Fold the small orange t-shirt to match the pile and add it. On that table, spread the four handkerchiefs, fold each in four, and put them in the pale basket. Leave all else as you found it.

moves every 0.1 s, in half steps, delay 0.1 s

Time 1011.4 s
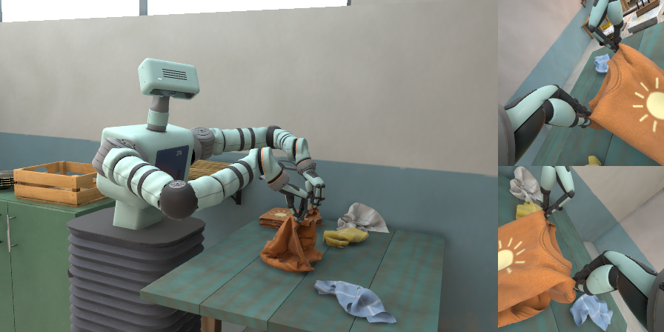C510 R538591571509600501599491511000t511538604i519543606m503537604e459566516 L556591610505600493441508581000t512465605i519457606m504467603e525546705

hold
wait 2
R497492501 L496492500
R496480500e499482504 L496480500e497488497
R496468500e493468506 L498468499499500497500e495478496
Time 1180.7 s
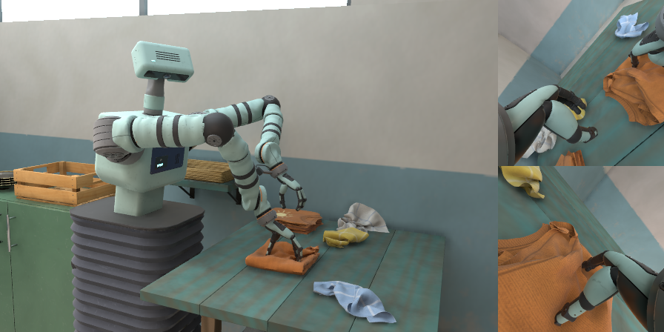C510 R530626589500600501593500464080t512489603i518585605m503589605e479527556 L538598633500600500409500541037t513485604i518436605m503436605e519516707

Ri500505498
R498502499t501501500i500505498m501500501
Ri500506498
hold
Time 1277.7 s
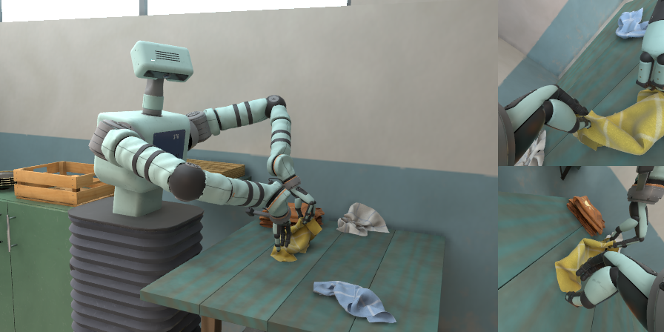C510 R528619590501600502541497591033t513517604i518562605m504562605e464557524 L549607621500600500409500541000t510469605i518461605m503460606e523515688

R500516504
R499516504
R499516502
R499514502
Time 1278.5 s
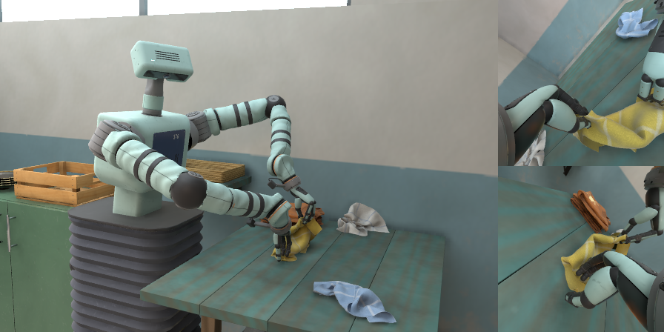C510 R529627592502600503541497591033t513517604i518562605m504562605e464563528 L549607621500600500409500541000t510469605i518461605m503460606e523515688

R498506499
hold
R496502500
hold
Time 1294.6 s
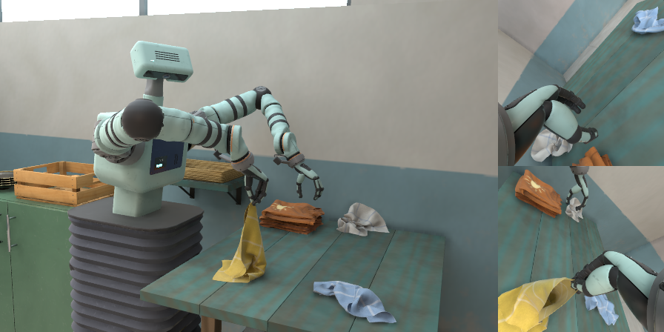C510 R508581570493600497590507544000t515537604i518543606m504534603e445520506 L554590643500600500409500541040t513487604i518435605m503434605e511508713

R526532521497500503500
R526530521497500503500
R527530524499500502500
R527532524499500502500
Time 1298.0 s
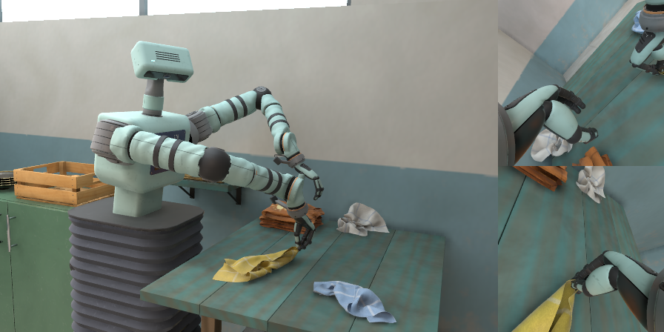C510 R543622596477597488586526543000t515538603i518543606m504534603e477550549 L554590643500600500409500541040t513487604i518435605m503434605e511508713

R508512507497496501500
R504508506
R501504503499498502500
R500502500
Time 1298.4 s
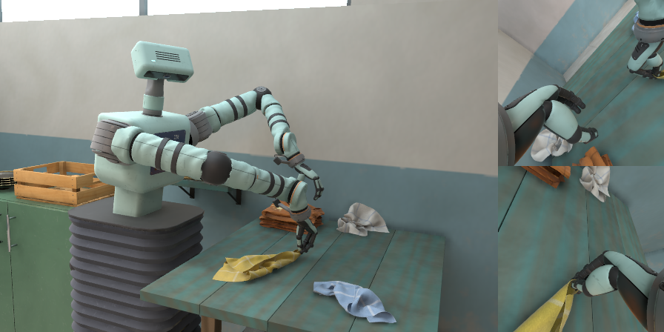C510 R545624597476596487585528545000t515538603i518543606m504534603e478553553 L554591643500600500409500541040t513487604i518435605m503434605e511508713

hold
hold
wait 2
Rt503530481i497476486m501495495 Lt500499500i500501500m500501500
Rt500512493i499492495m500508500 Lt500491499i500506499m500503499
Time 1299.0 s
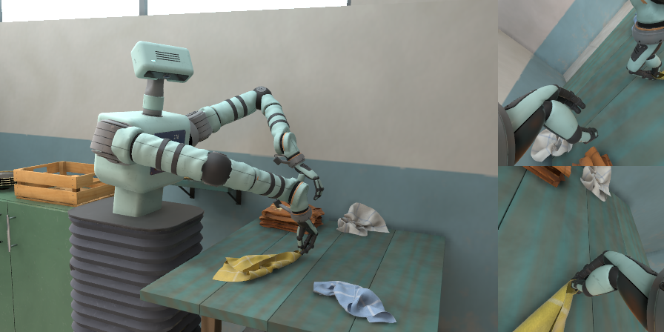C510 R545625598476596487585528545000t515538603i518543606m504534603e478553554 L554590643500600500409500541040t513487604i518435605m503435605e511508713

Rt498487501i500511500m499520503 Lt500498500i500502500m500502500
Rt498477502i500517500m500523503 Lt500493499i500504499m500503499
Rt498475502i499519499m500520502 Lt501485497i500510498m500506499
Rt499486500i499511499m500513500 Lt500502500i500499500m500501500
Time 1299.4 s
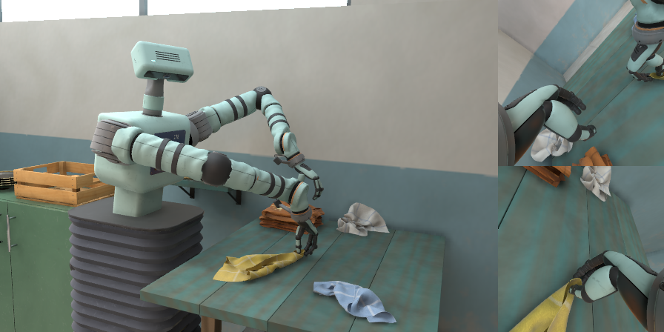C510 R545625598476596487585528545025t513520605i518559606m503556605e478553554 L554591643500600500409500541025t513477603i518442604m503439604e511508713

Rt500496500i499504500 Li500496501
Rm500503500
Lt500504501
Ri500499500
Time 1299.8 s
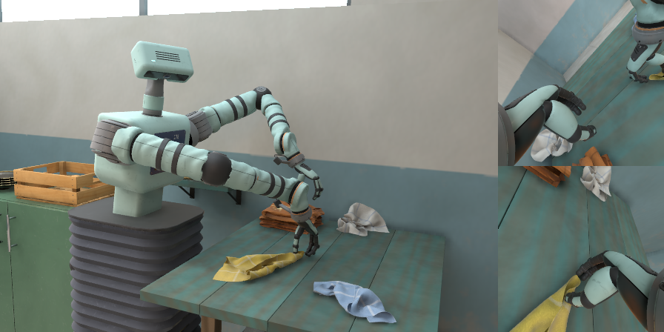C510 R545625598475596487585528545034t513516605i518563606m503563605e478553554 L554590643500600500409500541033t513484604i518438605m503438605e511508713

hold
R496496499501500498500
R498496499
R497498501501500496500 L496496500
R499498502
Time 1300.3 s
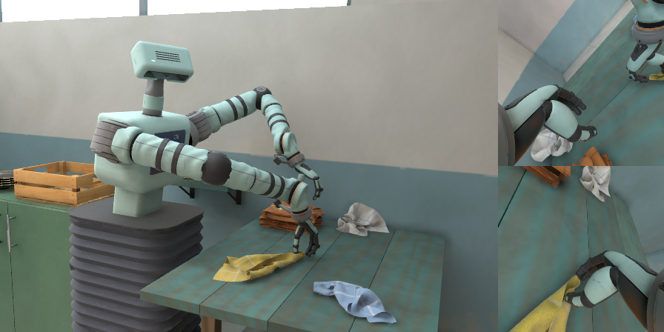C510 R546625598477597487585526545034t513516605i518562605m503563605e478553553 L554590643500600500409500541033t513484605i518438605m503438605e511508713

R499498502501500496500
R501498503503500497500 L496498499
R501498503503500497500
R503496503501500496500 L496496499
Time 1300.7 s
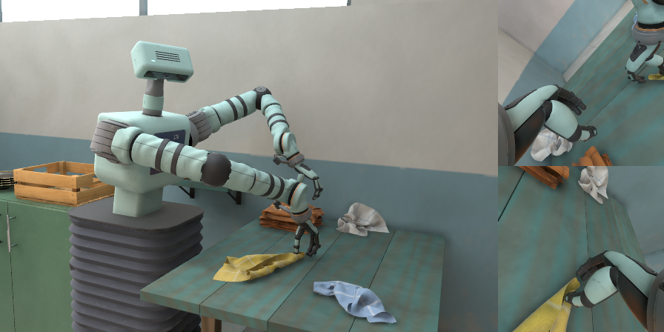C510 R546625599479597489586524546034t513516605i518562605m503563605e478554553 L554591643500600500409500541033t513484605i518438605m503438605e511508713

R503496503501500496500 L496496500
R504496506501500496500
R505496504501500496500
R509494505502500494500
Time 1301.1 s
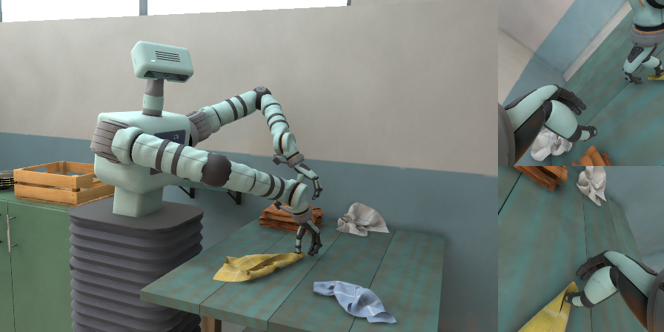C510 R548625600481598490586521546034t513516605i518562605m503563605e478554554 L553591643500600500409500541033t513484605i518438605m503438605e511508713

R512494509504500491500
R515492512506500490500
R513490511506500490500
R507484505506498490500 L496496499500496500500
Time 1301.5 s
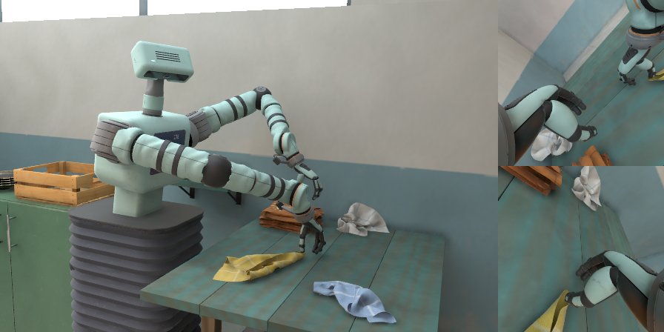C510 R552624602488599493588514546034t513516605i518562605m503563605e478555556 L553591643500600500409500541033t513484605i518438605m503438605e511508713

R499474497506494490500 L499496497500492500500
R488458491505490491500e497476463 L501498492501488498500
R481442482505488491500 L502500488501486498500
R477440476505488491500 L503500486500486500500
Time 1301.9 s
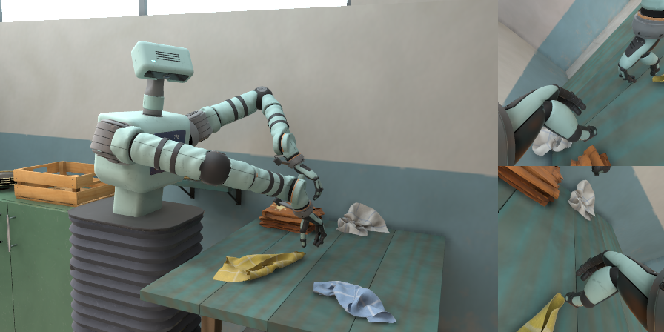C510 R551616601496600497585505553034t513516605i518562605m503563605e477550547 L554591642500600500406500533033t513484605i518438605m503438605e512508710

R473446475505488493500 L501500486500484500500
R472460474504486495500 L500502483500482500500
R470478471503482499500 L502504484500480500500
R467490468502480501500 L502506479500478500500
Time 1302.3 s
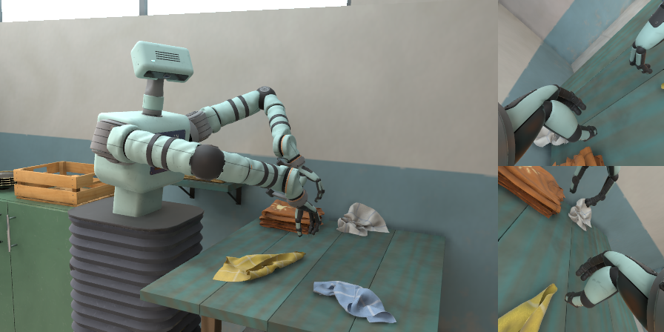C510 R546608595501600499579500562034t513516605i518562605m503563605e473546535 L555592639500600500402500520033t513484605i518438605m503438605e515508704

R462494466500478500500 L498508473500476500500
R456496464499478502500 L495510470501476498500
R451496460501480503500 L494512466501476498500
R446496456502480501500 L492514460500476500500e517500429
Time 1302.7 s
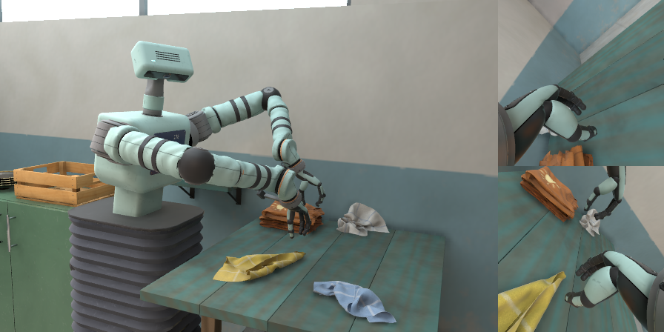C510 R537607587501600500568500574034t513516605i518562605m503563605e466547524 L555595632500600500400500501033t513484605i518438605m503438605e520508693

R443496454500478500500 L491516458500476500500
R440496451499478502500 L490518455500476500500
R435498447499478502500 L488522453500476500500
R431498445499478502500e448498452 L488524448501476498500
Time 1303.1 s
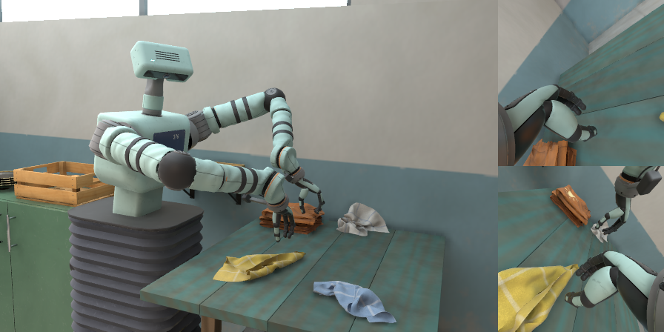C510 R524607576501600500555500584034t513516605i518562605m503563605e456548513 L553600622499600500402499482033t513484605i518438605m503438605e522510676

R427496444499478502500 L488526444499476497500
R422498442501478503500 L485526440498476499500
R419498438501478503500 L485526440500476500500
R427498444499480502500 L484526447500480500500
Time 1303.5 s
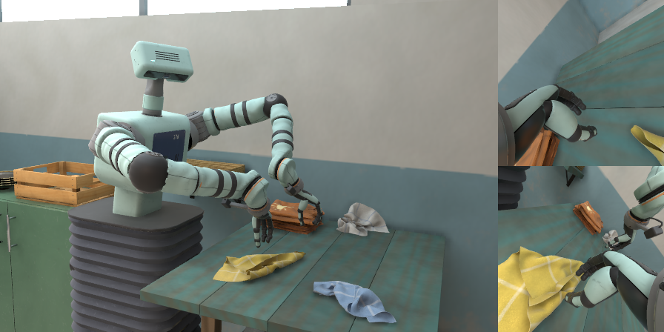C510 R508607563501600500540499592034t513516605i518562605m503563605e440547502 L551607609500600500407500464033t513484605i518438605m503438605e522516658

R442498456499484502500 L486520458500484500500
R461498474499490504500 L493510474498490499500
R484498492
hold
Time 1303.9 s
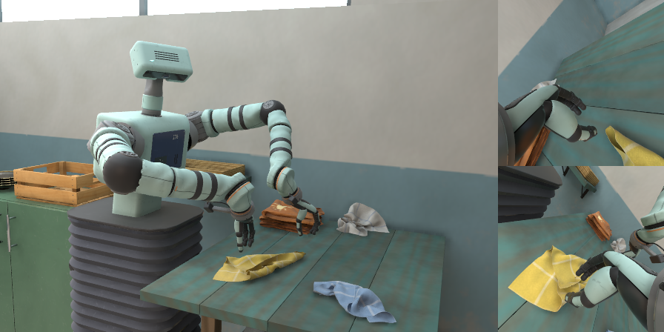C510 R499607556501600500533500595034t513516605i518562605m503563605e433546498 L549610602500600500410500456033t513484605i518438605m503438605e520520650

L500498504
hold
hold
hold
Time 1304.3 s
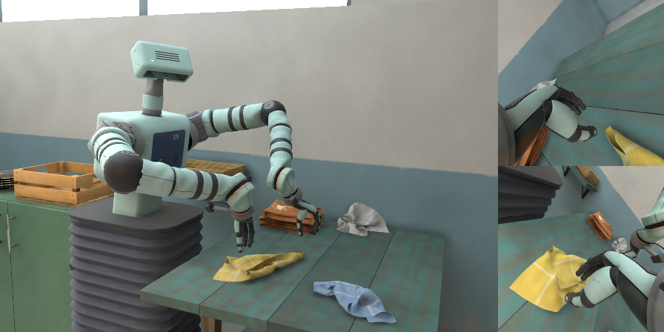C510 R499607556500600500533500595034t513516605i518562605m503563605e433546498 L549610602500600500410500456033t513484605i518438605m503438605e520520650

L499498504
R499498504 L500498506
hold
hold
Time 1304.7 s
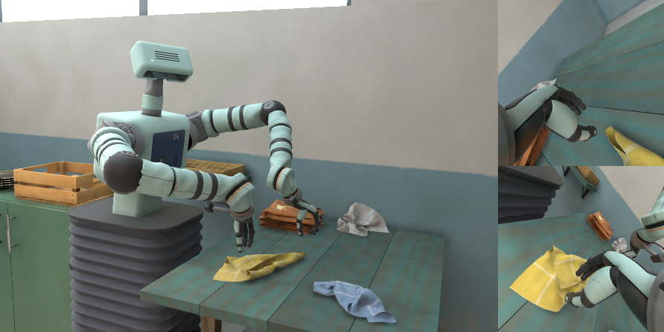C510 R499607556500600500533500595034t513516605i518562605m503563605e433546498 L549610602500600500410500456033t513484605i518438605m503438605e520520650

hold
R496498500500504500500 L493496497500506500500t500498500
R491498501500506500500 L488494493500514500500t500492499i500504500m500502500
R486498499500510500500 L483492489500522500500t500498500i500502500
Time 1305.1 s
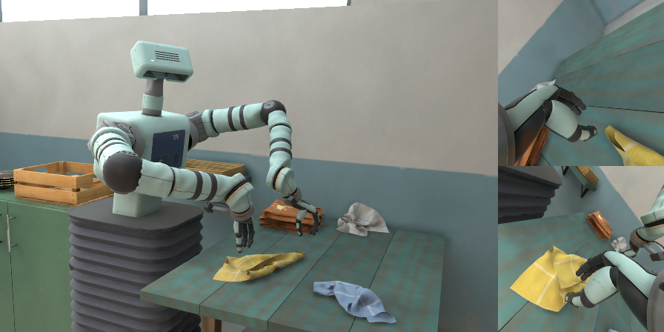C510 R498607556500600500535500594034t513516605i518562605m503563605e432546498 L548610601500600500408500461030t513481604i518439605m503439605e520519650

R484500498500514500500 L478490485500528500500t500495499i500503500
R482500497500514500500 L476492484500530500500t500502500i500501500
R482500497500514500500 L476494484500530500500i501500500
R484500498500514500500 L476494484500530500500i500499500
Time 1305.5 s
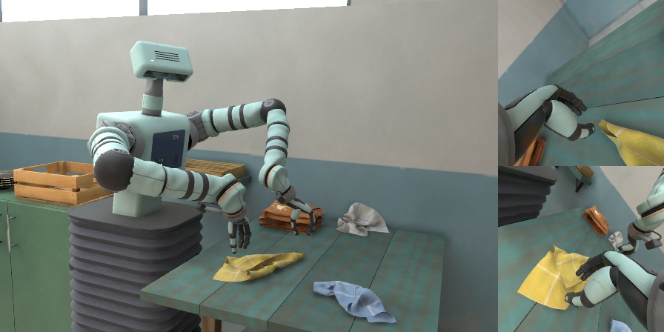C510 R495608555500600500545500589034t513516605i518562605m503563605e427545496 L543609597500600500402500483027t513480604i518441605m503440605e520518651

R484502498500514500500 L476492484498532499500
R484502498500514500500 L476494484498532499500
R486500499500512500500 L476496484500530500500
R487500501500512500500 L474496484500530500500
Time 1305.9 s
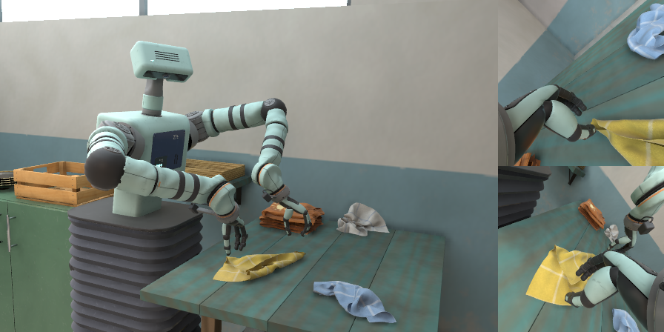C510 R491609554500600500554500584034t513516605i518562605m503563605e423543495 L538608593501600500400501507029t513481604i518440605m503440605e521518653

R487502499500514500500 L474494484499530502500
R487502499500514500500e489488496 L475496486499530502500
R487502501500514500500e491490496 L475496486498530499500
R489502502500514500500 L476496484498530499500e501502503
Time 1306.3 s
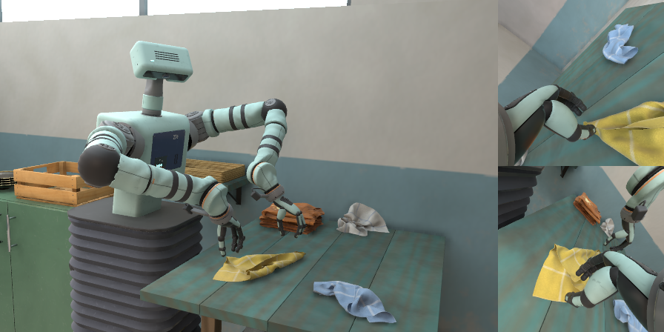C510 R489610553500600500563500578034t513516605i518562605m503563605e420542494 L533608589500600500405500530029t513481604i518440605m503440605e522518655

R488502504500514500500 L476496484500530500500
R489502502500512500500 L474498485500530500500
R490502503500510500500 L474498485498530499500
R492502503500510500500 L475498486498530499500
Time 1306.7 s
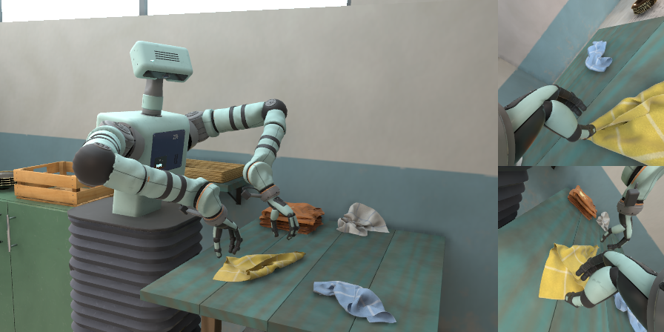C510 R487611553500600500570500571034t513516605i518562605m503563605e418542494 L527608585501600500414501552029t513481604i518440605m503440605e522519655

R492502505500508500500 L475500486497530501500
R492502505500506500500 L474500485497532501500
R490504503498508499500 L474500485498530499500
R490504503498508499500 L474500485496530499500e500504496
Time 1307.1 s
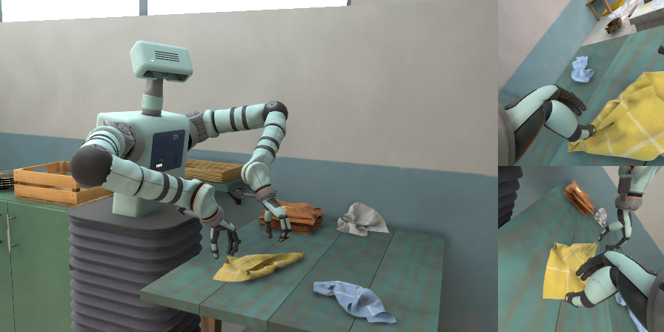C510 R485612554500600500574500567034t513516605i518562605m503563605e416543493 L522609581501600499429502570029t513481604i518440605m503440605e523521656

R492504505501506498500 L474502485496530499500e500504496
R492504503501508498500 L474502485498530499500e501508498
R492504503500508500500 L474502485498530499500
R492506505500508500500 L474504485498530499500
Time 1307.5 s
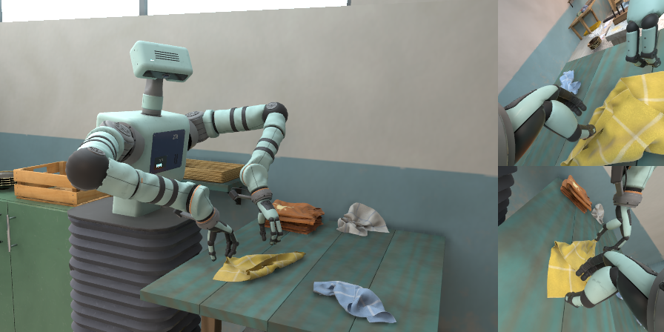C510 R483614554501600500578499562034t513516605i518562605m503563605e414544493 L516610577501600497447503585029t513481604i518440605m503440605e522522655

R494506504500508500500 L474506485498530499500
R494504504500506500500 L474506485496530500500
R494504504500506500500 L474506485496530500500
R494506504500508500500 L473506487498530499500
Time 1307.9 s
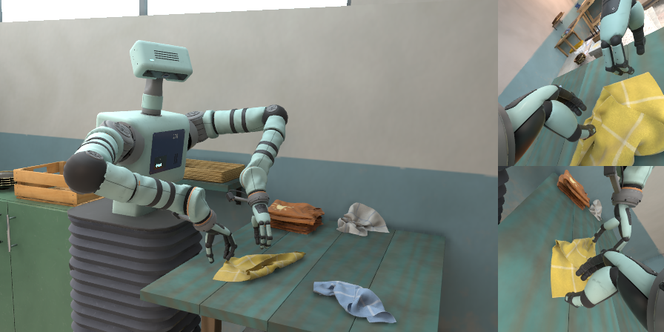C510 R482616554501600501581499558034t513516605i518562605m503563605e413546493 L510612573501600495469505595029t513481604i518440605m503440605e522524653

R492506503500508500500 L473508487498532499500
R494504504501508498500 L474508485498532499500
R494506504501508498500 L474508485498528499500
R497504503 L478506489498522499500
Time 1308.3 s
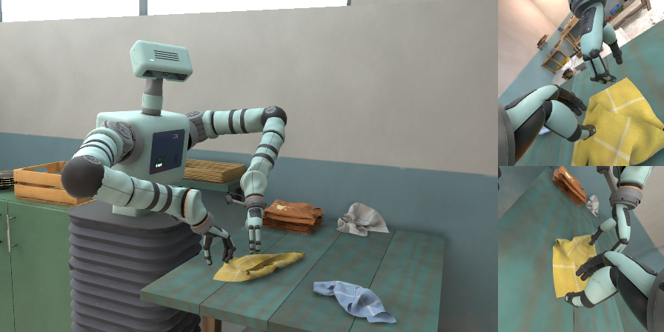C510 R481618555502600501585498553034t513516605i518562605m503563605e411549493 L504614569500600494492506599029t513481604i518440605m503440605e521525649

R497502503500504500500 L483502493498518499500
hold
hold
hold
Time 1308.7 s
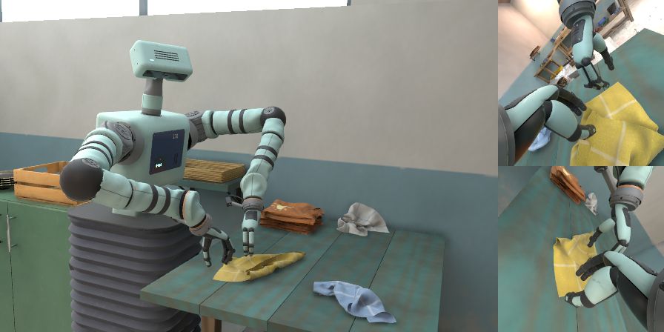C510 R481618555502600501586498551034t513516605i518562605m503563605e411550493 L502615568500600493500507600029t513481604i518440605m503440605e520525648

L499498502
R499498502 L499500502
R502502501 L497504503
R502508501 L496508505
R501514503 L496516505
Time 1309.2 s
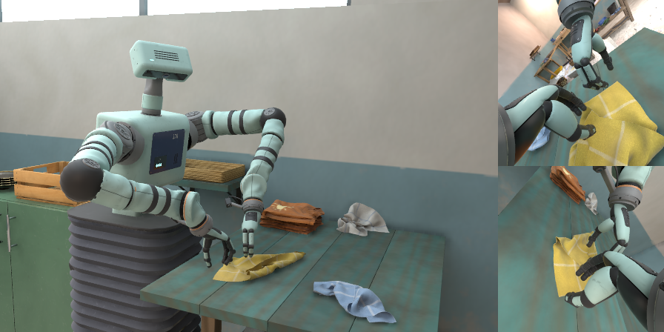C510 R481620555502600501586498551034t513516605i518562605m503563605e411551494 L502616568500600493500507600029t513481604i518440605m503440605e521526648

R503516503 L494522504
R504516501 L494520504
R502514501 L496518505
R499512502 L499516504
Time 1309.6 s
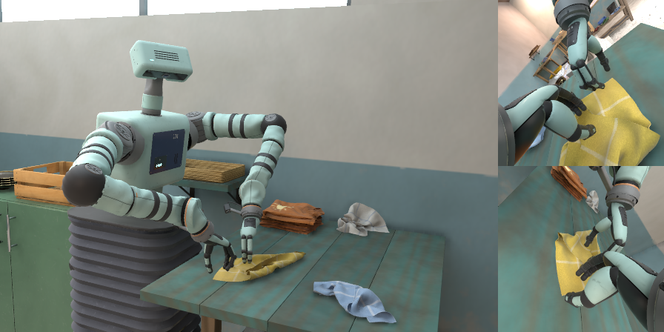C510 R482624554502600501586498551034t513516605i518562605m503563605e412554494 L501621569500600493500507600029t513481604i518440605m503440605e521532648

R499512504 L499516504e500514496
R499512504 L499514504
R499510502 L499512502
R499508502 L499510502
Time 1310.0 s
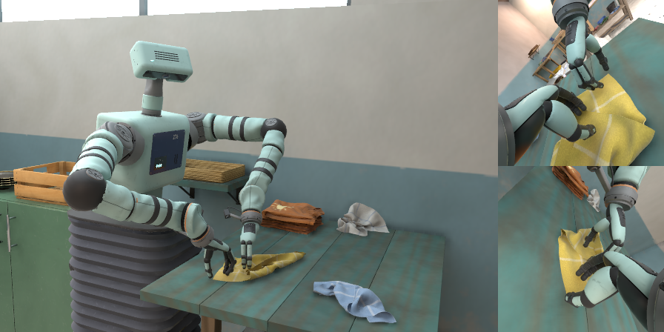C510 R482627555502600501586498551034t513516605i518562605m503563605e412556495 L501625569500600493500507600029t513481604i518440605m503440605e521535648

R499506502 L499510504
R499504502 L499506502
R499502502 L499502502
hold
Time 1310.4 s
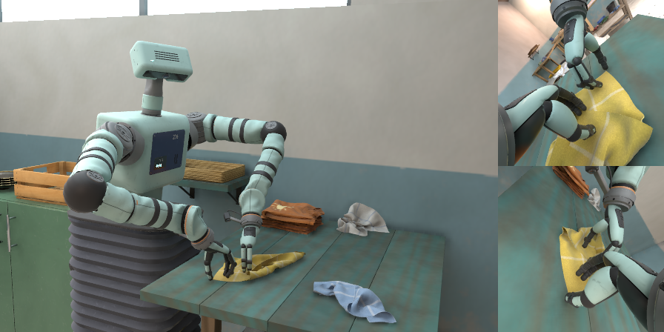C510 R482628555502600501586498551034t513516605i518562605m503563605e412557495 L501627569500600493500507600029t513481604i518440605m503440605e521537648

hold
L499498502
Rt500504500i500496500m500497501 Lt500497500i500503500m500503500
R500502504t500505500i500495500m500496501 L498498499t500496500i500504500m500504500
R502502505i500495500m500495500 L499498497t500496500i500504500m500504500
R503504503t500507500i500494500m500494500 L501496498t500496500i500504500m500504500
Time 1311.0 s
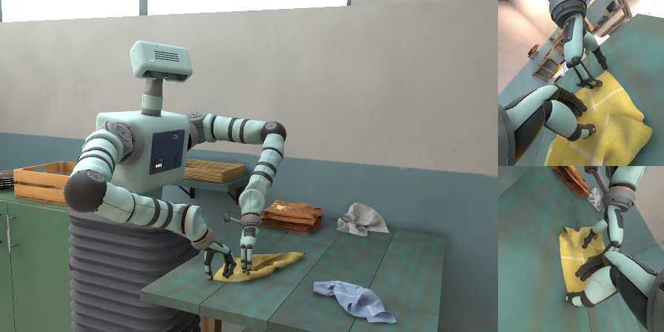C510 R482628555501600501586498551031t512516605i518558605m503560606e413557495 L501628569500600493500507600023t513478604i517443605m503443605e521538647

R505504504i500494500m500494500 L501496498i500504500m500504500
R504504506i500494500m500494500 L499498497t500497500i500505500m500504500
R505504504t500510499i500494500m500494500 L501498498t500497500i500505500m500504500
R505504504t501511499i500494500m500494500 L501498496t500497500i500505500m500504500
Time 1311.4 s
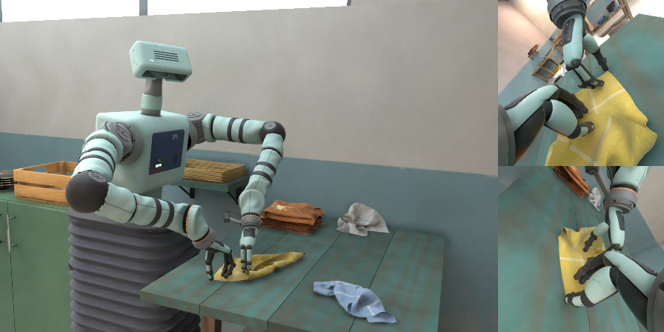C510 R483628555501600501586499551025t512515606i518551606m503553606e414557495 L501628568500600493500507600014t513474604i517448605m503448605e521538646

R504504506t501512499i500494500m500494500 Lt500497500i500505500m500504500
R504504506i500494500m500494500 L499496497t500496500i500505500m500504500
R504506506t501511499i500493499m500494499 L499496497i500505500m500505500
R504506506t501511499i500493498m500494499 L499496497t499496500i500506499m500505500
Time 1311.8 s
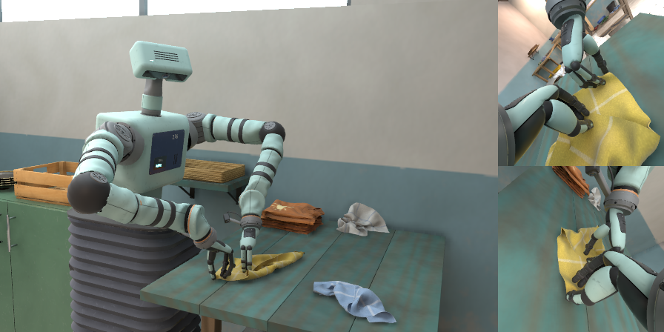C510 R484628556501600501586499551013t512519606i518545606m503546606e415558495 L501627567500600493500507600005t513471604i518454606m503453605e520537645

R505506504t501512499m500494500 L501498498t499496500i500506499m500505500
Rt501512499i500497499m500495500 Lt500496500i500505499m500505500
Rt500512499 Lt500496500i500504499m500505500
Rt500513499 Lt500495500m500504500
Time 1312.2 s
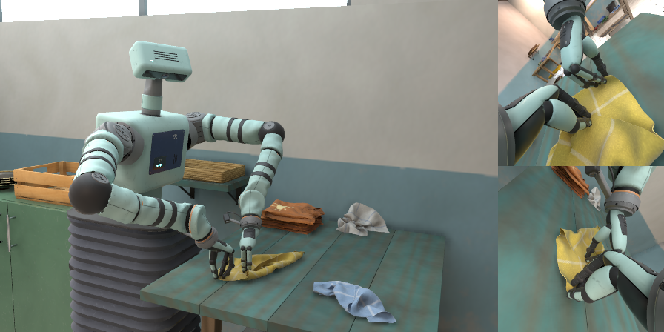C510 R485628556501600501586499551003t512523606i518539604m503539605e415558496 L501628566500600493500507600000t512468605i518459605m503459605e520537645

Rt500514498 Lt500494500
Rt501516498 Lt500492499
Rt501515497i500498499m500499499 Lt501492498i499504499m500502499
Rt503528489i498488494m501494496 Lt503478491i498513494m501507496
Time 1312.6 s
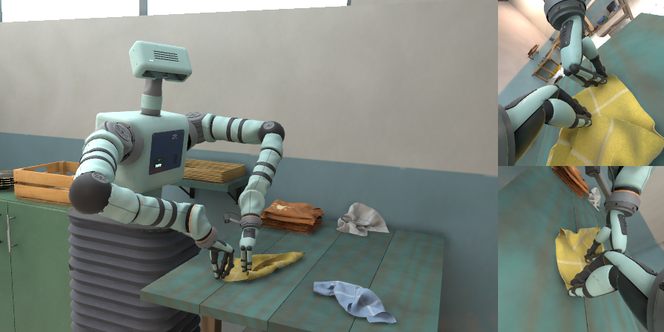C510 R485628556501600501586499551000t512527607i518539604m503538605e415558496 L501627566500600493500507600000t512466606i518459605m503461606e520537645

Rt505543479i496479488m501489493 Lt505464481i496523487m502512493
Rt507548472i495475484m501487492 Lt507460475i495528483m502514491
hold
Lt507464476i495524484
